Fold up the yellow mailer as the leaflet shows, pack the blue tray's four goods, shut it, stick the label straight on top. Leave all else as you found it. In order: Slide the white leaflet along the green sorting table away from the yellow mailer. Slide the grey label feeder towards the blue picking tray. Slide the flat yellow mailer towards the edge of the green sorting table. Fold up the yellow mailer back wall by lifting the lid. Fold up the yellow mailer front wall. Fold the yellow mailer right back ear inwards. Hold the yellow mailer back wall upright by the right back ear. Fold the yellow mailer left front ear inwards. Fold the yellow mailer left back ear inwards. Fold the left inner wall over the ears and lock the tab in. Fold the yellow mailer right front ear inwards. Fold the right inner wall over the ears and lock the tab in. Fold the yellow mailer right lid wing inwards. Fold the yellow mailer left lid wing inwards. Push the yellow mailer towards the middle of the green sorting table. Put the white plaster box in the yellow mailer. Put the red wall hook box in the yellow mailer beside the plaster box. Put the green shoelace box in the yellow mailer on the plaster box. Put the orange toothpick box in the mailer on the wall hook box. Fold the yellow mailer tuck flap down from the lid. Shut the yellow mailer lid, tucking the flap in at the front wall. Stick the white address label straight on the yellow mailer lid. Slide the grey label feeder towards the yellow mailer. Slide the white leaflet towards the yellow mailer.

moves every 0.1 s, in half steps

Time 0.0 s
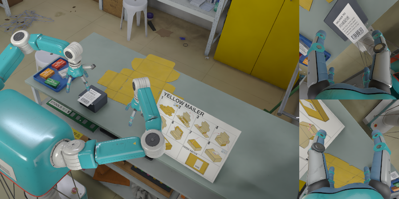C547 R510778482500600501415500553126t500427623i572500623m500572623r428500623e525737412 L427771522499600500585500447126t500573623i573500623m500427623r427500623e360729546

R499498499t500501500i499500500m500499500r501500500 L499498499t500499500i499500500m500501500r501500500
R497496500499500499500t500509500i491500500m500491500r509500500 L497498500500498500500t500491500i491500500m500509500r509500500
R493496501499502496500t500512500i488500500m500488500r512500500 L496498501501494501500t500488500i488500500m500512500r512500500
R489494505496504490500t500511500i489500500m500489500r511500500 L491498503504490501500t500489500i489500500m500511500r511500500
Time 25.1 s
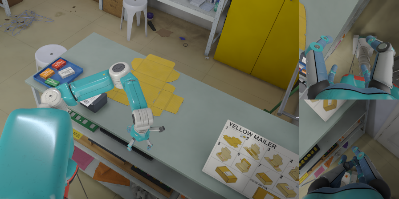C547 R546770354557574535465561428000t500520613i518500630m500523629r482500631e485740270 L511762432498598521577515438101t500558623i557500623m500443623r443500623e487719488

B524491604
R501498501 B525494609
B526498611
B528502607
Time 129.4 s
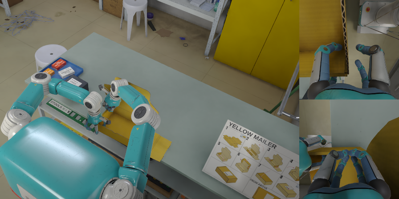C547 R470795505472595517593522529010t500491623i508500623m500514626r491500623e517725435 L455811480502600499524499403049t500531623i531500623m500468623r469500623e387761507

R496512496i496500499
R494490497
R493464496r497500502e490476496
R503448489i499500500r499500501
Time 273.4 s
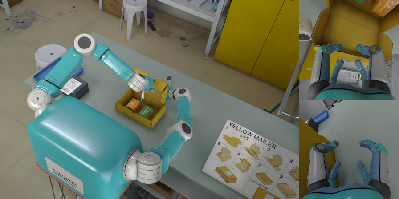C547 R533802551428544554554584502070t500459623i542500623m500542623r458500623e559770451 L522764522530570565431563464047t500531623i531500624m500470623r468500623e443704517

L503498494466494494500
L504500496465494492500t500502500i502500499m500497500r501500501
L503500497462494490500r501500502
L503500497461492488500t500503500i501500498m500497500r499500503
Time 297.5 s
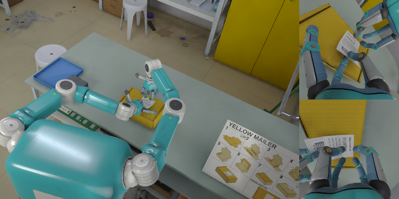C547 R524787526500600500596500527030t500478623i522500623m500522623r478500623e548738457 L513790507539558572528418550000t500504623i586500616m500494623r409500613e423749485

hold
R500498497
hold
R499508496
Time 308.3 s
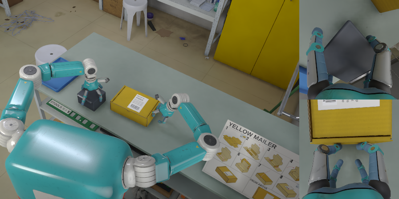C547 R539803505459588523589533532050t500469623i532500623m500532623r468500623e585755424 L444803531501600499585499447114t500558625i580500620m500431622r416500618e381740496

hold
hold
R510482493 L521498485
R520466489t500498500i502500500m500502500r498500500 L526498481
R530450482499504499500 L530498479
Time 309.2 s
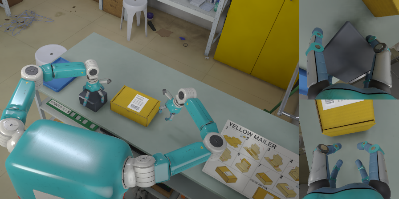C547 R547790499465591522593531517054t500467623i534500623m500534623r466500623e589746418 L447803529501600499585499447117t500558625i579500620m500427620r416500618e383740496

R529460475486530491500 L499496499t500504500m500500501
R529458475486532491500 L496496501501500501500t500505501m500499502
R527456474485532493500 L494496503t500508500i507500495m500500503r494500496
R527458474485532493500 Lt500508499i512500492m500501503r492500494
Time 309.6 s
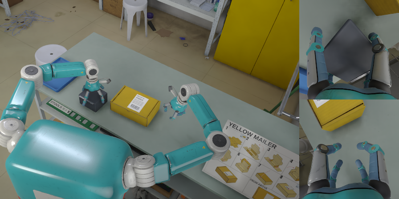C547 R554780493477596518596525488054t500467623i534500623m500534623r466500623e590739415 L446803530500600500584500446126t500567625i583500619m500424622r414500617e382740496

R527458476485532490500 L497494500t500507498i512500491m500503502r494500496
R527458476485530490500 L499480499t500505498i510500493r492500494
R529458475486530491500 L500460497t500503499i506500495m500504501
R530460474486532491500 L499432496501496499500i504500496r494500495
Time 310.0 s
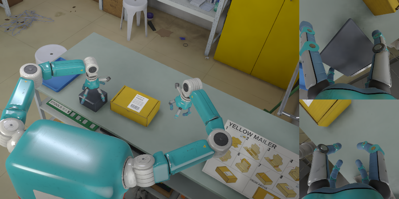C547 R561772488487598512592516464054t500467623i534500623m500534623r466500623e590733414 L446797530500600500585500447126t500573623i594500610m500428623r407500612e382738496

R531460475486532491500e497470497 L496418493500492497500r497500497
R533462476485532490500 L486430491499484493500i502500498m500499500r497500497
R536462476485530490500 L479452490499476490500i501500499
R541464477485530493500 L475468488500470489500
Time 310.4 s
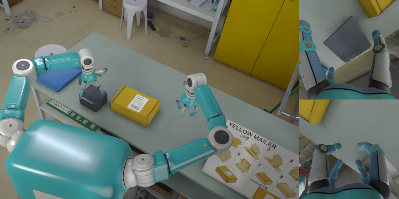C547 R569765483496600503581505442054t500467623i534500623m500534623r466500623e590728413 L443785529506600500591495459126t500573623i596500608m500427623r404500609e376731495

R544466477486532491500 L473472487499468487500
R547470477486532491500 L472472485499466487500
R548470478485530490500e494476500 L470472487499466487500
R553470480485530490500e492466500 L470474487499466487500
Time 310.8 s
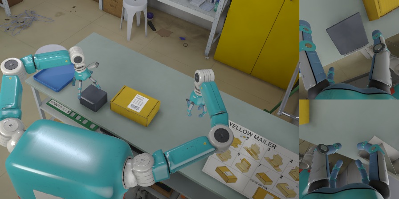C547 R579758478501600492566493425054t500467623i534500623m500534623r466500623e589724412 L437779526515599502598486483126t500573623i596500609m500427623r404500608e365729493

R554472478486532491500e492466497 L470474487499466487500
R556474477486532491500e492470500 L471474484499466487500
R560474478486532491500e490472501 L472474485497466486500
R558476480486530491500e487470507 L470474487497466486500
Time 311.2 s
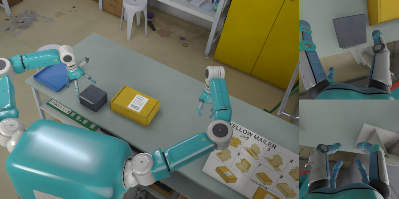C547 R592753473504598481545481413054t500467623i534500623m500534623r466500623e587717412 L431774523524597506597476509126t500573623i596500609m500427623r404500608e354727489

R554476481486528491500e486472511 L470474487499466487500
R543480484489524491500e489482511 L472472485500468486500
R530486488492516494500e490488507 L475472485499468487500
R516492493 L478480488499474490500
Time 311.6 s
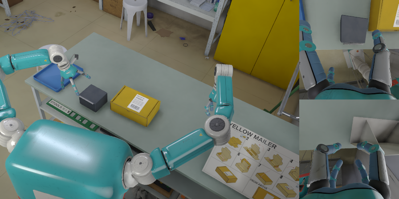C547 R600750470504596473530473409054t500467623i534500623m500534623r466500623e585713415 L425769521530595512589468532126t500573623i596500609m500427623r404500608e345724484

R503494497499502499500 L485486493500484494500
R499498499 L493492496500492497500
hold
hold
hold
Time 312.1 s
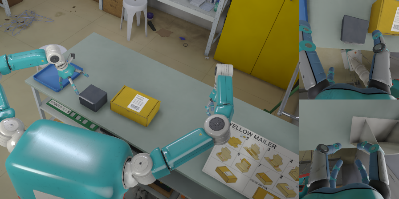C547 R600750470505596472530472409054t500467623i534500623m500534623r466500623e584712415 L424768521532594513586466537126t500573623i596500609m500427623r404500608e342724482

hold
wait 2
R499496499
hold
hold
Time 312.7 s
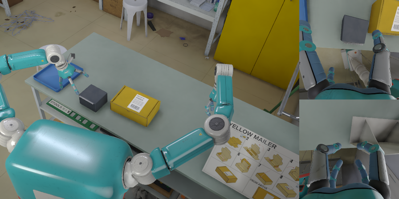C547 R600750470505596472530472409054t500467623i534500623m500534623r466500623e584712415 L424768521532594513587466537126t500573623i596500609m500427623r404500608e342724482

R513498487t500503499i497500499m500496499r503500499
R530500476t500509498i488500497m500487497r512500497e505492482
R550502463t500503499i496500499m500496499r504500499
R563502456t500508498i488500497m500489497r511500497
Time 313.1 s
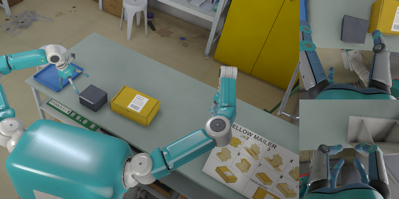C547 R606751466505596472530472409040t500472622i527500622m500526622r473500621e585711412 L424768521532594513587466537126t500573623i596500609m500427623r404500608e342724482

R561502457t500502501i498500502m500498502r501500502
R551500464m500498502
R544498468i502500502m500502502
R543498470t500507498i489500496m500489496r511500497
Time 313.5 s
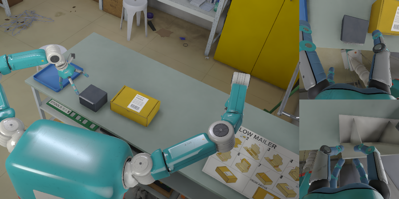C547 R618751458504596472530472409036t500474623i525500623m500524623r474500623e587713407 L424768521532594513587466537126t500573623i596500609m500427623r404500608e342724482

R540500472t500502500i499500500m500499500r502500500
R531498478t500506498i491500497m500491497r509500497
R519498488t500498502i505500502m500505502r497500502
Rt500498501r497500501
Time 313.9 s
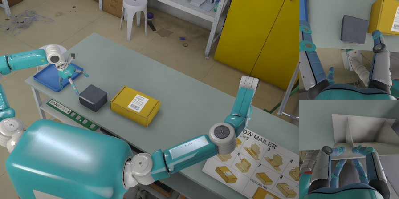C547 R625752454505596472530472409025t500479622i518500621m500518622r481500621e588714406 L424768521532594513587466537126t500573623i596500609m500427623r404500608e342724482

hold
Rt500504500i497500500m500497500r503500500
Ri495500500m500495500r504500500
Rt500505500m500495500
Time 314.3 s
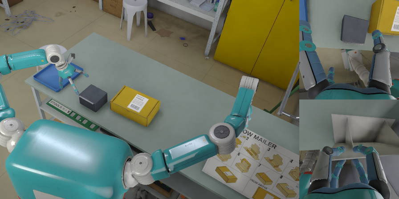C547 R625752454505596472530472409027t500480623i520500623m500520623r480500623e588714406 L424768521532594513587466537126t500573623i596500609m500427623r404500608e342724482

Rt500505500i495500500m500495500r504500500
Rt500505500i495500500m500495500r504500500
Rt500505500i495500500m500499500r504500500
Rt500505500i495500500r505500500
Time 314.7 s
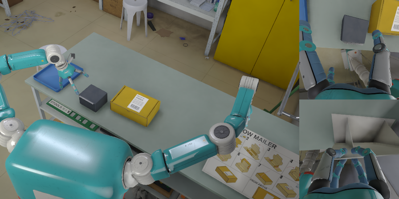C547 R625752454505596472530472409017t500486623i515500623m500516624r484500623e588714406 L424768520532594513587466537126t500573623i596500609m500427623r404500608e342724482

Rt500505500i495500500r505500500
Rt500505500i495500500r501500500
Rt500505500i495500500r499500500
Rt500505500i495500500
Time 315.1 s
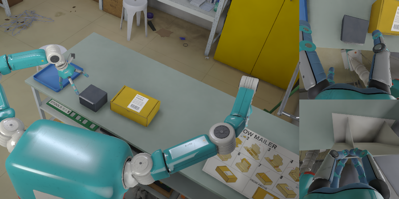C547 R625752454505596472530472409012t500492623i510500623m500517623r486500623e588714406 L424768521532594513587466537126t500573623i596500609m500427623r404500608e342724482

Rt500502500i494500500
Rt500499500i494500500
Rt500508495i488500492m500488494r512500494
Rt500518489i477500482m500476486r524500486
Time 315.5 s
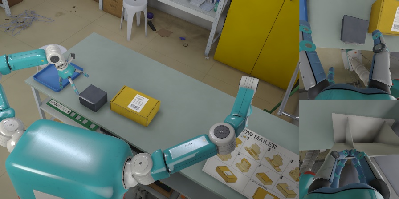C547 R625752454505596472530472409009t500493623i506500624m500515623r486500623e588714406 L424768521532594513587466537126t500573623i596500609m500427623r404500608e342724482

Rt500523483i470500473m500470479r531500478
Rm500474482r528500480
R499496499t500522484
Ri471500475m500475483
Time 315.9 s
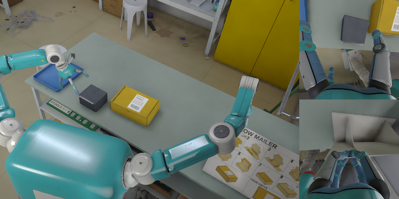C547 R625752454504596472530472409004t500494623i506500623m500511621r489500622e588714406 L424768521532594513587466537126t500573623i596500609m500427623r404500608e342724482

hold
hold
hold
hold
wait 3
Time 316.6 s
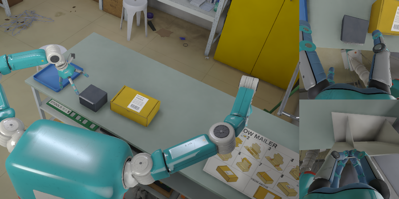C547 R625751454504596472530472409004t500494623i506500623m500511621r489500622e588714406 L424768521532594513587466537126t500573623i596500609m500427623r404500608e342724482

hold
Ri471499475m500476484r527499480
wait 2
R484498507
R467498515
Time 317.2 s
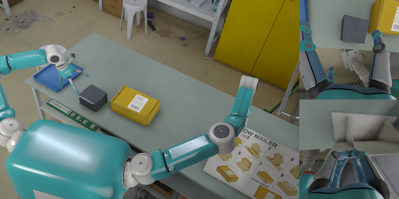C547 R624752454504596471530471409004t500494623i506500623m500511621r489500622e588714407 L424768520532594513587466537126t500573623i596500609m500427623r404500608e342724482

R450498523t500523483i470499474m501477484r527499480
R440496530i470499474m501478485r527499480
R434496533503502500500i470499474m501478485r527499480
R434498533i470499474m501478485r527499480
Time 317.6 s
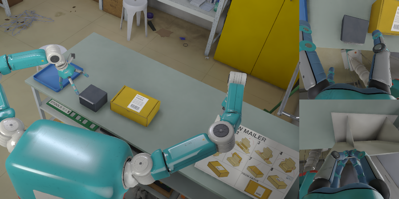C547 R612752461504596471530471409003t500494623i506500623m500510621r489500622e587713408 L424768521532594513587466537126t500573623i596500609m500427623r404500608e342724482

R436498532i470499474m501478485r527498480e490488513
R436498532i470498474m501478485r527498480
R436496532i470498474m501478485r527498480
R436498534501504499500i470498474m501478485r527498480e484486524
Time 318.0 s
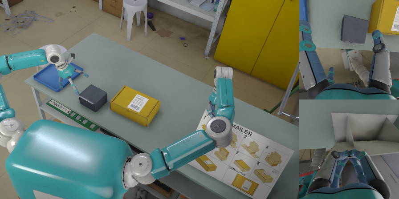C547 R598752468504596472530472409003t500494623i506500623m500510621r489500622e585711412 L424768520532594513587466537126t500573623i596500609m500427623r404500608e342724482

R437498533i470498474m501478485r527498480e481482521
R434496533i470498474m501479486r527498480
R436498532i470498474m501479486r527498481
R436498532504502499500i470498474m501479486r527498480
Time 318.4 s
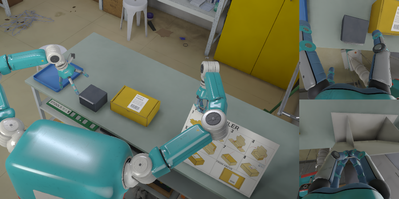C547 R584752475504596471529471409003t500494623i506500623m500510621r489500622e581708418 L424768521532594513587466537126t500573623i596500609m500427623r404500608e342724482

R436498532i470498474m501479486r527498480
R434496533i470498474m501479486r527497480
R434498533t501523482i470498474m501479486r527497480
R436498532i470497473m501479486r527497480
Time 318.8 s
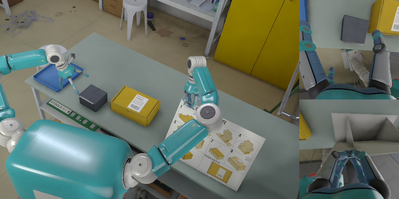C547 R570752482504596472528472408003t500494623i506500623m500510621r489500622e576708426 L424768521532594513587466537126t500573623i596500609m500427623r404500608e342724482

R436498532501504499500i470497474m502479487r527497481
R436498532i470497474m502479487r527497481
R436498532t501524482i470497473m502479486r527497480
R439498532t501524482i470497473m502479486r527497480e464494532
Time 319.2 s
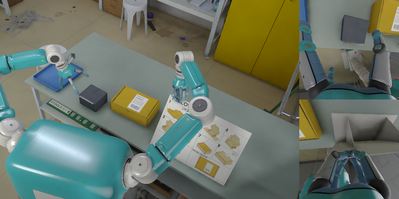C547 R556752489504596471527471408003t500494623i506500623m500510621r489500622e569708434 L424768521532594513587466537126t500573623i596500609m500427623r404500608e342724482

R447498526503502500500t501524482i470497474m502479487r527497481e467492526
R459498518t501524482i470497474m502480487r527497481
R477498511t501524482i470497474m502480487r527497481
Rt501524482i470497473m502480487r527497480
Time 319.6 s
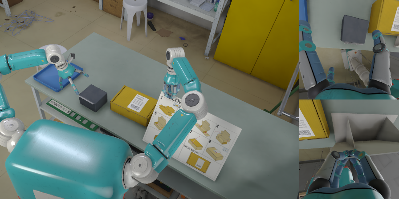C547 R548752494503596471527471408003t500494623i506500623m500510621r489500622e563707439 L424768521532594513587466537126t500573623i596500609m500427623r404500608e342724482

Ri470497473m502480487r527496480
Rt501524482i470497474m502480488r527496481
Rt501519487i476498481m501485491r521498486
Rt500507496i491499495m501495497r508499496
Rt500499500i501500500m500501500r499500500
Rt500498500i502500500m500502500r498500500
Rt500497499i503500499m500504500r496500500
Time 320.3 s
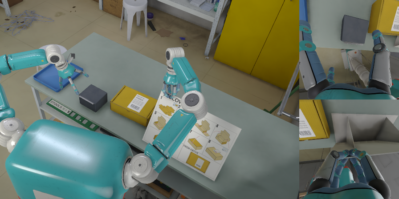C547 R548752494503596472527472408006t500492624i509500624m500511621r488500622e563707439 L424768521532594513587466537126t500573623i596500609m500427623r404500608e342724482

Rt500496499i503500499m500505500r495500500
Rt500485499i515500499m500515501r486500500
Rt500479500i522500500m500522502r479500501
Rt500476500i526500500m500526502r476500501
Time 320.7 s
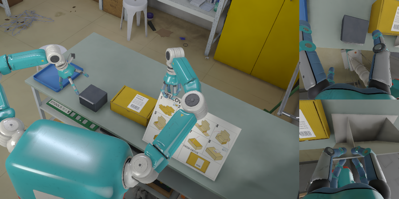C547 R548752494503596472526472408032t500478623i520500623m500524622r476500622e563707439 L424768521532594513587466537126t500573623i596500609m500427623r404500608e342724482

Rm500517501r484500501
Rt500491500m500507500r494500500
Ri504500500r499500500
Rm500499500
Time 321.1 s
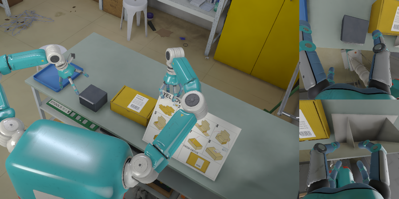C547 R548752494503596472526472408063t500462623i538500623m500538623r462500623e563707439 L424768521532594513587466537126t500573623i596500609m500427623r404500608e342724482

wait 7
R499494499
R504482504
R508468511t500495500i505500500m500505500r496500500e476480507
R510456516t500487500i513500500m500513500r487500500e465472509
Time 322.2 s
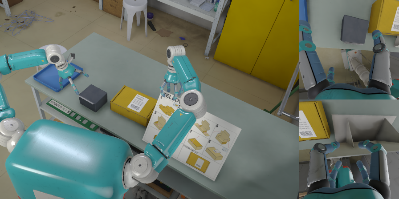C547 R549749496503596472526472408065t500461623i539500623m500539623r461500623e561705440 L424768521532594513587466537126t500573623i596500609m500427623r404500608e342724482

R508448511t500480500i521500500m500521500r479500500e466474508
R493452487t500475500i526500500m500525500r474500500e486468488
R475458457501500499500t500480501i524500500m500524500r476500500e506454460
R459468429507500496500e528448434
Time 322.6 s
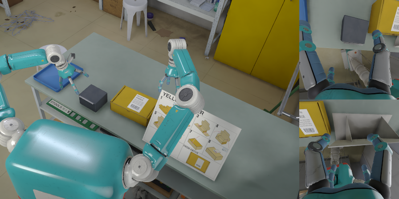C547 R547739493504596473526473408118t500434624i566500624m500566624r434500624e558697437 L424768521532594513587466537126t500573623i596500609m500427623r404500608e342724482

R449478410513500493500t500493499r493500499e539452420
R445494400519500488500e542458412
R444506399526500483500t500498499
R442514400529500483500t500499500
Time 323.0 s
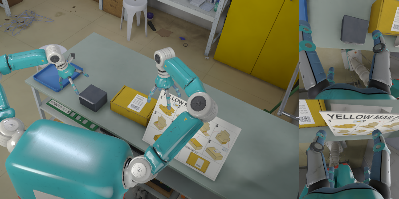C547 R537738477511598484525481405126t500428623i573500623m500573623r427500623e566688419 L424768521532594513587466537126t500573623i596500609m500427623r404500608e342724482

R446516404529500483500
R459514423523500486500
R470508446516500490500
R483504471507500496500
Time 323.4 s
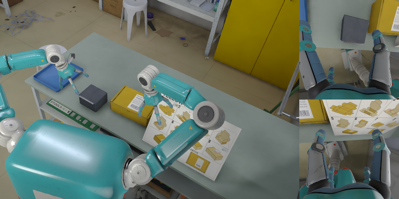C547 R527741458523597504523499403126t500427623i573500623m500573623r427500623e569684408 L424768520532594513587466537126t500573623i596500609m500427623r404500608e342724482

hold
hold
hold
hold
